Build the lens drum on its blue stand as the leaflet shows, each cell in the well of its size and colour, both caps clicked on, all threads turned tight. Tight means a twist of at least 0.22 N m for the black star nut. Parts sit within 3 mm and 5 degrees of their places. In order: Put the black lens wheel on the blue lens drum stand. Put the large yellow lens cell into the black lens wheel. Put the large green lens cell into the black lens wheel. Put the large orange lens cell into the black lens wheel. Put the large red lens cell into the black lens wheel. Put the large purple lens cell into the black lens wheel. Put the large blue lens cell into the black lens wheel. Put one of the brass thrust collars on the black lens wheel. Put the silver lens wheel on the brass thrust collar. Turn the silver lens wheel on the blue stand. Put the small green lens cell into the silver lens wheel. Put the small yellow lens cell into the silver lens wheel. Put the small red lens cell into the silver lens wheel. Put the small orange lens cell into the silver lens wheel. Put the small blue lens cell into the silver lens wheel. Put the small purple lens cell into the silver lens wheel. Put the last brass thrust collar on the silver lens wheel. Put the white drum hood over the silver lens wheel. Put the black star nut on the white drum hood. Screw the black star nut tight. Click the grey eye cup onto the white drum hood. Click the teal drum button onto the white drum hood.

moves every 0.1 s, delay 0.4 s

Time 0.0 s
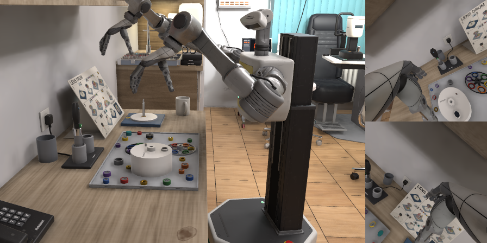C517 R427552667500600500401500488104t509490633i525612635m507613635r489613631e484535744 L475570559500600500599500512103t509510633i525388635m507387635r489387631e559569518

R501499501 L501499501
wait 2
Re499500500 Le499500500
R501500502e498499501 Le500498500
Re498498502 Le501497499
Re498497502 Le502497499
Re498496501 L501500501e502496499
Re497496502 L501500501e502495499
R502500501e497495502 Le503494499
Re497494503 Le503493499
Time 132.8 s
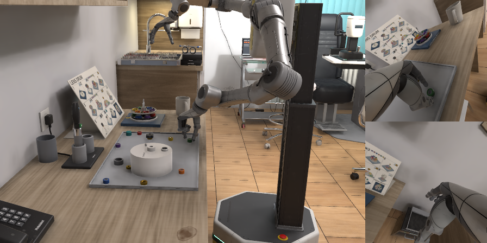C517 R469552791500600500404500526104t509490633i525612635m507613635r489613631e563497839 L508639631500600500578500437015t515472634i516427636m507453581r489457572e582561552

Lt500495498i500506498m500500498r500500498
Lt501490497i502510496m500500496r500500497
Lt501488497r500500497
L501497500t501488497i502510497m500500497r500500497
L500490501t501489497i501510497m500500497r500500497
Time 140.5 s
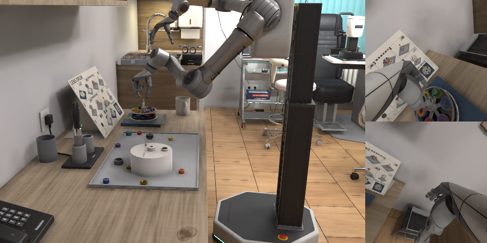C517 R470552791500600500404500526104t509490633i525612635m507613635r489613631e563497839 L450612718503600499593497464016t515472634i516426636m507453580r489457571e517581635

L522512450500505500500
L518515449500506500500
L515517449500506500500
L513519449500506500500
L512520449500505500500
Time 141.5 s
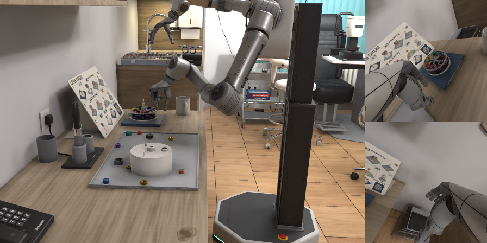C517 R470552791500600500404500526104t509490633i525612635m507613635r489613631e563497839 L474618677500600499586499450016t515472634i516426636m507453580r489457571e543585588

L514513454500502500500
L513514460500501500500
L511515472
L507515483
L504510492500500500500
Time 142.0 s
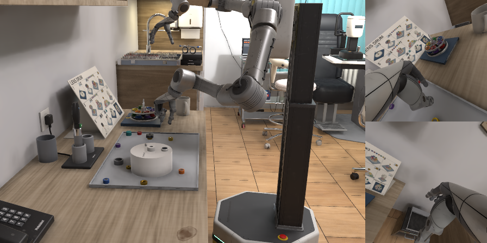C517 R470552791500600500404500526104t509490633i525612635m507613635r489613631e563497839 L482627648500600500582500442016t515472634i516426636m507453580r489457571e560575566

hold
hold
hold
hold
hold
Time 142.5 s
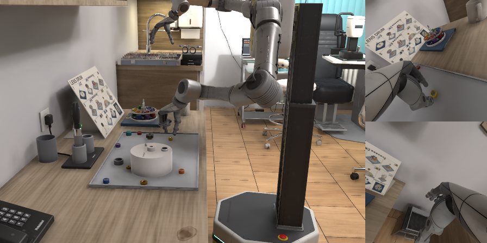C517 R470552791500600500404500526104t509490633i525612635m507613635r489613631e563497839 L487634635500600500581500441016t515472634i516426636m507453580r489457571e569569559

L501499501
hold
L501499501
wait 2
L501505501
L501511501
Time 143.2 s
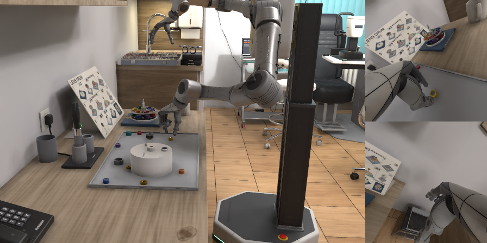C517 R469552791500600500404500526104t509490633i525612635m507613635r489613631e563497839 L487634635500600500581500441016t515472634i516426636m507453580r489457571e569569559

L501513501
L501512500t501497500i500502500
L501509500t501494500i500506500
L501506499
Lt501495500i500506500
Lt501495500i501506500
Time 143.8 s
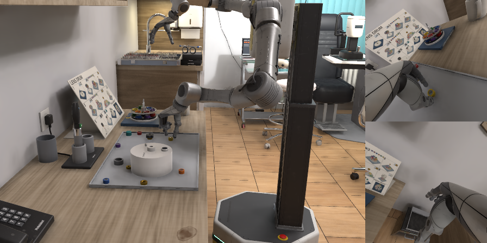C517 R470552791500600500404500526104t509490633i525612635m507613635r489613631e563497839 L487638636500600500581500441016t515472634i516426636m507453580r489457571e569571561

Lt500498499i500503499
Lt500494498i501507498m500500499r500500499
Lt501490496i502511496m500500496r500500497
Lt501488496i502511496
L501498501t501488497i502512497m500500497r500500497
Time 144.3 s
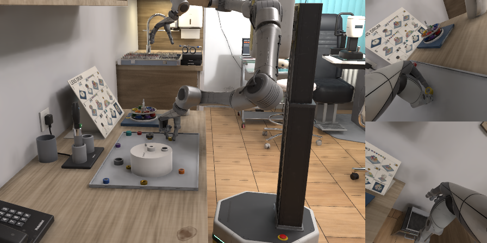C517 R470552791500600500404500526104t509490633i525612635m507613635r489613631e563497839 L487640636500600500581500441007t516466635i516432636m507453580r489457571e570573562

L500490502t501488497i501511497m500500497r500500497
L498481504t501488497m500500497r500500497
L493476513t501488497m500500497r500500497e481495501
L487477524t501488497m500500497r500499497
L480481535500501500500
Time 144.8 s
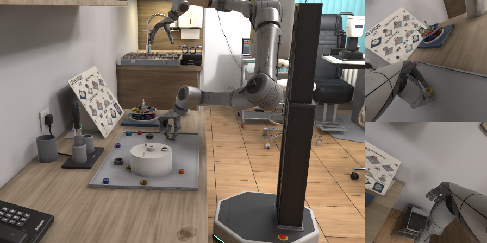C517 R470552791500600500404500526104t509490633i525612635m507613635r489613631e563497839 L487640636500600500581500441006t516466634i517434635m507453576r489457568e570573562

L475485543t501488496m500500497r500499498
L472488548500502500500t501488496m500500497r500499498
L473489549t501488496
L473490548500502500500t501489497m500499498r500499499
L473490548500502500500
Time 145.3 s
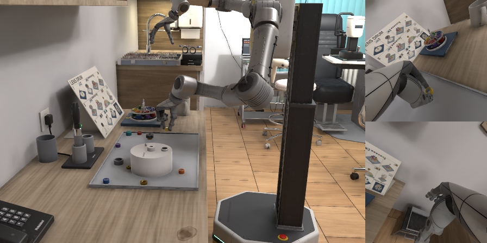C517 R470552791500600500404500526104t509490633i525612635m507613635r489613631e563497839 L483631643500600500581500441006t516465634i517434636m507453572r489456563e561573564

L473490548500502500500
L472489547500502500500t501488497r499499499
L472489547
L473490548500502501500
L473490548
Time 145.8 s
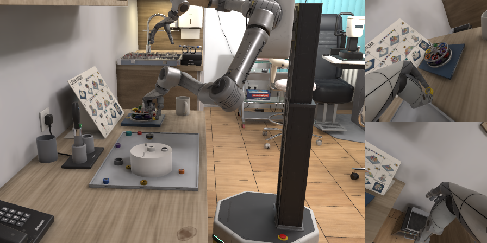C517 R469552791500600500404500526104t509490633i525612635m507613635r489613631e563497839 L467626667501600500579499439006t516465634i517434636m507452568r489454561e539580584

L473490546501501501500
L475492543501501500500
L478496539
L483503528
L490508517
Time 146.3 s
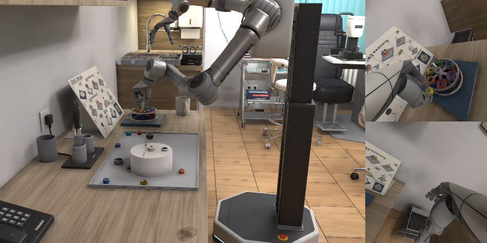C517 R469552791500600500404500526104t509490633i525612635m507613635r489613631e563497839 L450621694501600499577498436006t516465634i517434636m507452568r488453560e520579606

L496507507
Lt501488497i502512496
Lt501488497
L500499498500500501500t501488497
L500500498t501488497
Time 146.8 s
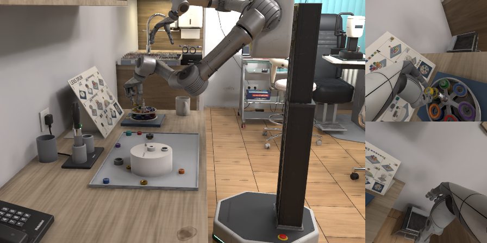C517 R469552791500600500404500526104t509490633i525612635m507613635r489613631e563497839 L439621711502600499576498435006t516465634i517434636m507452568r488453560e511575625

L501504499500500501500t501488497
L501509498501500502500
L501510498t501488497
L501508498t501488496
L500505499
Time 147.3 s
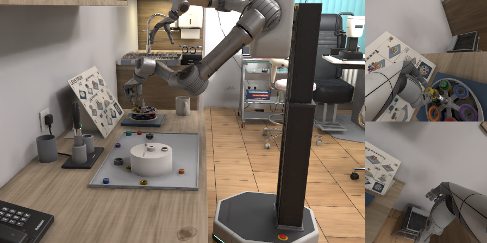C517 R470552791500600500404500526104t509490633i525612635m507613635r489613631e563497839 L439622712501600499576498435007t516466634i517434635m507452568r488453560e511575625

L500504499
L500502498
hold
L501499499
L502499500t501491498i501508498
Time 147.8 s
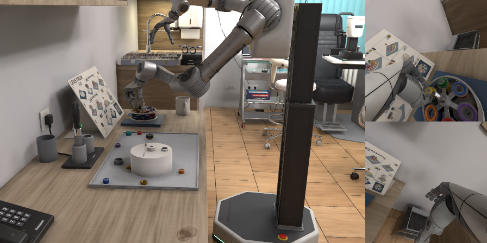C517 R470552791500600500404500526104t509490633i525612635m507613635r489613631e563497839 L438626712500600500576500435007t516466634i517434635m507452568r488453560e513577626

Lt500497499i500503499
L501499499t500501500i500499500
hold
L500498499t500501500
Li500499500
